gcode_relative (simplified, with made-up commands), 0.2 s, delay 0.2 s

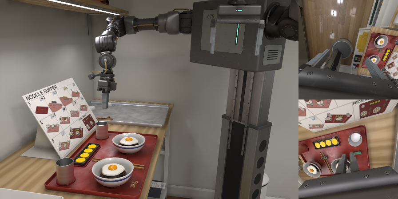R 492 -347 977, 13 9 -99, -69 -71 -15, 11. L 359 236 1274, 0 0 -100, 66 -75 0, 110. Base. Camera 979 696 1324, -56 -79 -26, -82 57 2

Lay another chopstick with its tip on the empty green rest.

T1 G91 G1 X-9.1 Y-46.6 Z-0.5 A-0.6 B1.5 C0.2 S11.2
